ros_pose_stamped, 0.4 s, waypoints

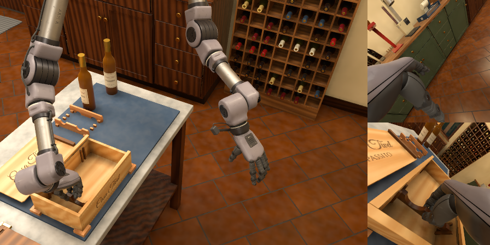R 287 -466 70, 10 7 -99, -44 90 2, 7, tips 15 33 124, 21 54 126, 5 55 126, -11 47 122, -29 49 109. L 617 15 160, 0 0 -100, -100 0 0, 96, tips 15 12 123, 26 -105 124, 5 -106 125, -16 -106 122, -40 -102 103. Base. Camera 1088 -697 1115, -55 50 -68, 64 77 5
right_pose: {position: {x: 0.2874, y: -0.4657, z: 0.0703}, orientation: {x: -0.225, y: 0.972, z: 0.023, w: 0.056}}
right_gripper: {position: 0.0070}
right_thumb: {thumb_x: 0.0147, thumb_y: 0.0326, thumb_z: 0.1244}
right_index: {index_x: 0.0210, index_y: 0.0542, index_z: 0.1260}
right_middle: {middle_x: 0.0050, middle_y: 0.0549, middle_z: 0.1257}
right_ring: {ring_x: -0.0107, ring_y: 0.0469, ring_z: 0.1220}
right_little: {little_x: -0.0285, little_y: 0.0492, little_z: 0.1094}
left_pose: {position: {x: 0.6173, y: 0.0151, z: 0.1601}, orientation: {x: -0.707, y: 0.707, z: 0.000, w: 0.001}}
left_gripper: {position: 0.0960}
left_thumb: {thumb_x: 0.0150, thumb_y: 0.0120, thumb_z: 0.1231}
left_index: {index_x: 0.0259, index_y: -0.1054, index_z: 0.1244}
left_middle: {middle_x: 0.0050, middle_y: -0.1062, middle_z: 0.1253}
left_ring: {ring_x: -0.0161, ring_y: -0.1063, ring_z: 0.1217}
left_little: {little_x: -0.0397, little_y: -0.1020, little_z: 0.1032}
base: {forward: 0.0000, left: 0.0000, turn_left: 0.000}

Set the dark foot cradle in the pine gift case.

right_pose: {position: {x: 0.2881, y: -0.4658, z: 0.0452}, orientation: {x: -0.225, y: 0.973, z: 0.014, w: 0.057}}
right_gripper: {position: 0.0000}
right_thumb: {thumb_x: 0.0181, thumb_y: 0.0497, thumb_z: 0.1192}
right_index: {index_x: 0.0201, index_y: 0.0417, index_z: 0.1209}
right_middle: {middle_x: 0.0050, middle_y: 0.0499, middle_z: 0.1235}
right_ring: {ring_x: -0.0109, ring_y: 0.0468, ring_z: 0.1221}
right_little: {little_x: -0.0285, little_y: 0.0499, little_z: 0.1094}
left_pose: {position: {x: 0.6173, y: 0.0149, z: 0.1601}, orientation: {x: -0.707, y: 0.707, z: 0.000, w: 0.000}}
base: {forward: 0.0000, left: -0.0001, turn_left: 0.000}
